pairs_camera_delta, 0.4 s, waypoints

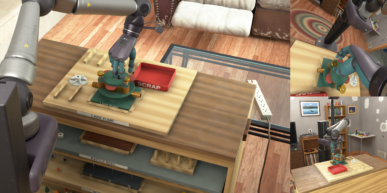R -68 -82 1704, 2 77 64, -59 53 -61, 34, tips 15 22 124, 24 71 125, 6 71 125, -10 40 66, -22 39 60. Camera 1107, 3 -80 -60

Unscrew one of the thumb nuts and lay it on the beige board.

position x=+0 y=+5 z=+6 rotation rx=+0.5 ry=+0.8 rz=+0.8 grip=-2 thumb thumb_x=+0 thumb_y=+2 thumb_z=+0 index index_x=+0 index_y=-2 index_z=+0 middle middle_x=+0 middle_y=-1 middle_z=+0 ring ring_x=+0 ring_y=+0 ring_z=+0 little little_x=+0 little_y=+0 little_z=+0
